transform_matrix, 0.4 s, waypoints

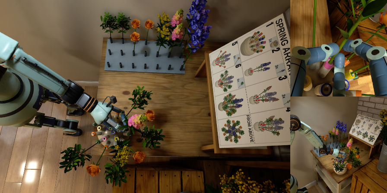R 536 -199 185, 79 -43 -43, -43 -90 11, 9, tips 0 -8 144, 13 7 147, -12 9 147. Base. Camera 588 -324 955, 4 32 -95, 100 1 4
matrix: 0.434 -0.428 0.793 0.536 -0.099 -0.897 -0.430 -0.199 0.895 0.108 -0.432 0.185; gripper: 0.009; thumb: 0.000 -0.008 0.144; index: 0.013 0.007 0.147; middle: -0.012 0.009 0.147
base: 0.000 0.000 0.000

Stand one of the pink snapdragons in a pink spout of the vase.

matrix: 0.438 -0.423 0.793 0.536 -0.094 -0.899 -0.428 -0.200 0.894 0.113 -0.434 0.185; thumb: 0.000 -0.009 0.144; index: 0.014 0.007 0.147; middle: -0.014 0.009 0.147
